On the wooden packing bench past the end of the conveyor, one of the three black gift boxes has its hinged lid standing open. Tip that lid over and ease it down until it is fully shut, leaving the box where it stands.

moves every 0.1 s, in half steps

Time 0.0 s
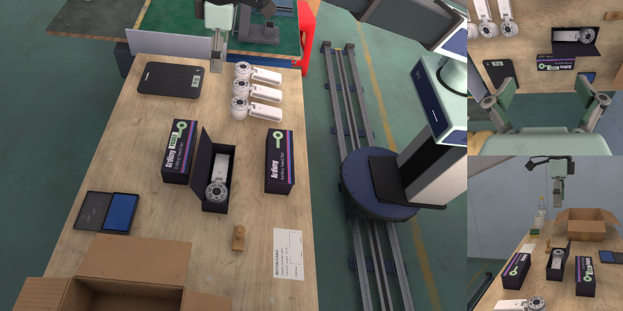C555 R498607389500600500493500400096e520559396

R500500500500500500460
R494500489500500500460
R482500472500500500460
R468508450500500500460
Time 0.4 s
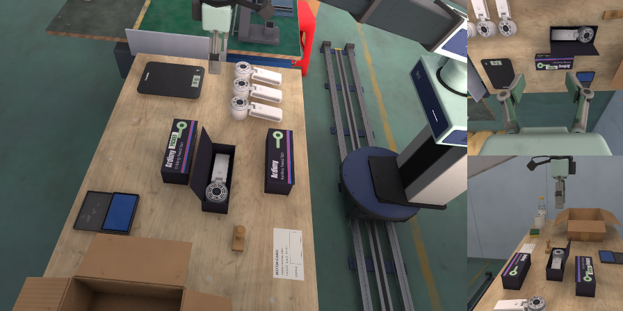C555 R496607387500600500493500400057e519559394

R453520430500502500460
R447540419500502500460
R446564418500502500461
R453586428
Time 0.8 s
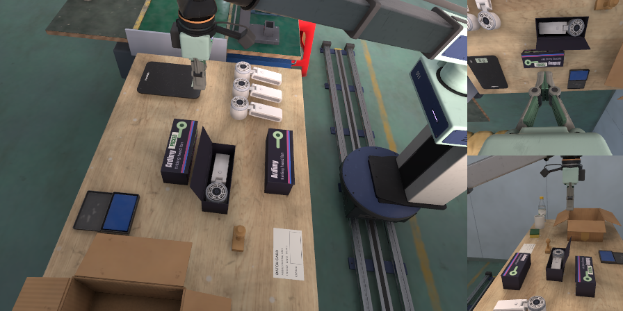C555 R487615373500600500492500400000e511564382

R459600439
R468610450
R471614455499502501500
R478610462
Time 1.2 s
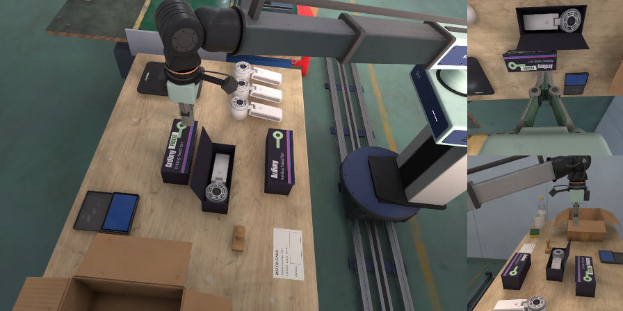C555 R481635363500600500491500400000e504581373

R479602469
R485586478
R488566483
R493544490
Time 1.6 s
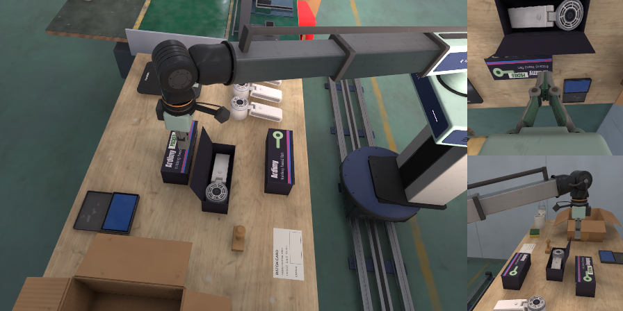C555 R479650360500600500490500400000e502596369

hold
hold
hold
R500502500
R502512504500498500500
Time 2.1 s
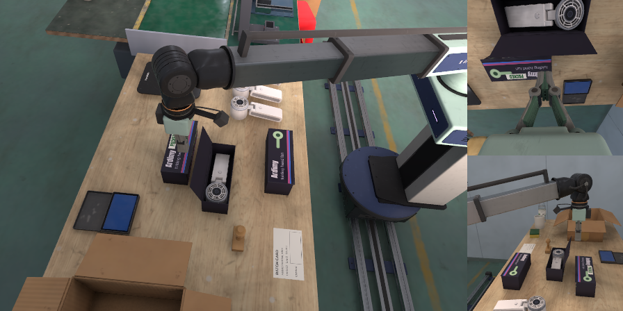C555 R478651359500600500490500400000e501598368

R506522508500496500500
R513534507
R523536502
R537528496
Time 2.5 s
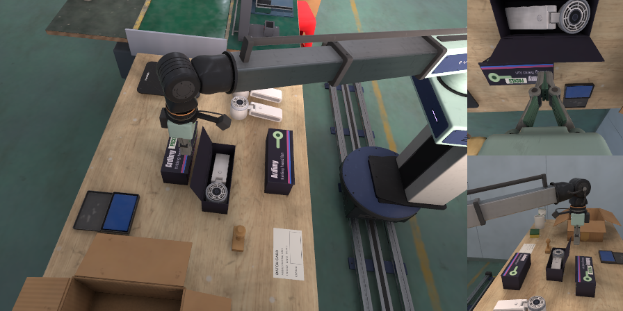C555 R480656360500600500492500400000e503603369

R548514496
R556504496
R556502496
R555508494
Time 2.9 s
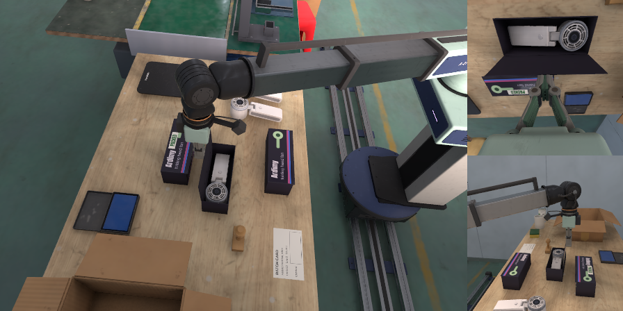C555 R489658359500600500492500400000e512605369

R551516496
R547526497
R541532498
R535538498
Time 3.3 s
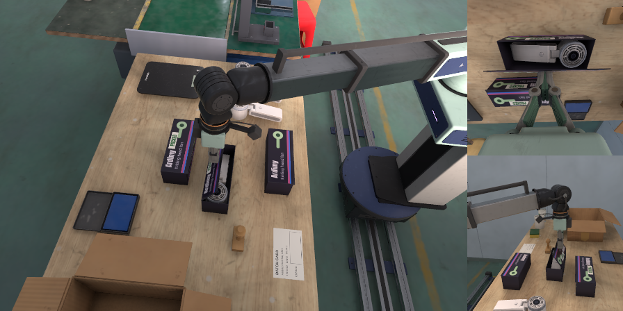C555 R498662359500600500492500400000e521608369

R528540496
R521540498
R513536498
R507530498
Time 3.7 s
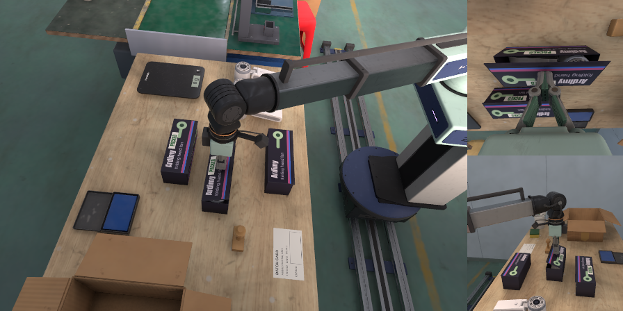C555 R502669358500600500492500400000e525614369

R503526500
R503522500
R500516500
R500510500
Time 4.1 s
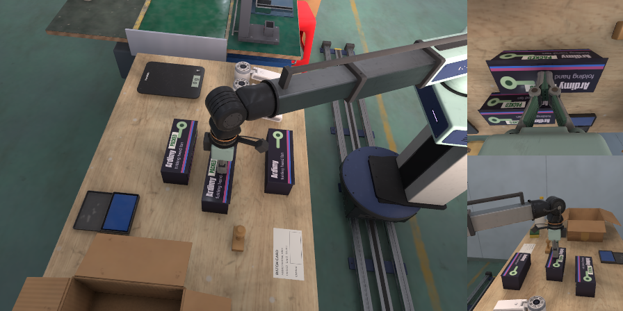C555 R503673358500600500492500400000e525618369

hold
hold
R500472500
R500438500500500500540
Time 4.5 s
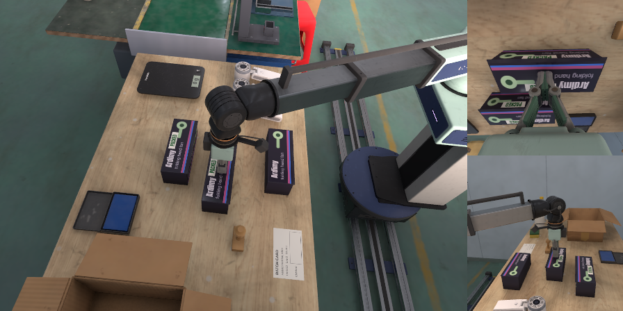C555 R503671358500600500492500400000e525618369

R503398500500500500540
R507382501500500500540
R511384500500500500540
R514400500500500500540
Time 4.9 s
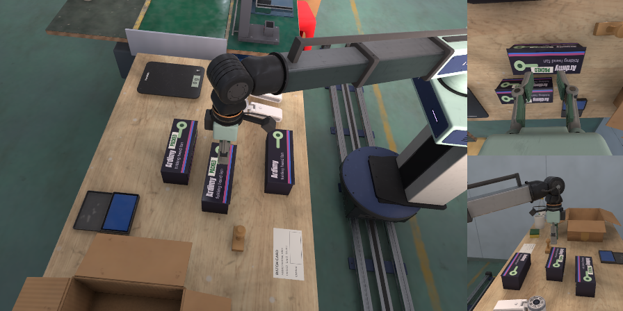C555 R504651358500600500492500400040e526600369

R511436500500500500540
R506470500500500500540
R500494500500500500536
hold
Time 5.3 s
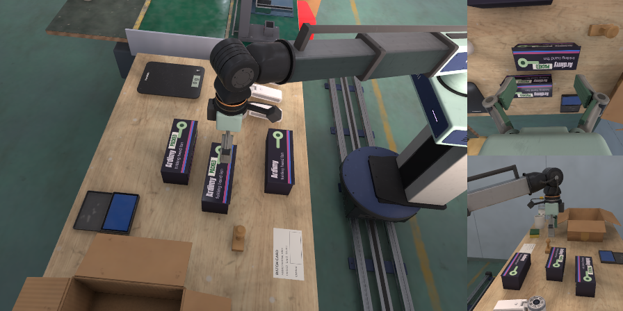C555 R505645358500600500492500400096e528593369

R500500500
hold
hold
hold
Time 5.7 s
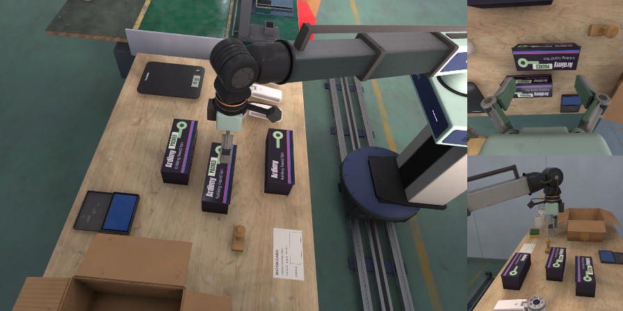C555 R505645358500600500492500400096e528593369

hold
hold
hold
hold
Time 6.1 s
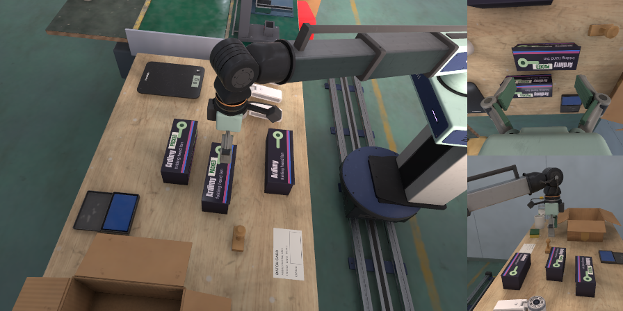C555 R505645358500600500492500400096e528593369

done
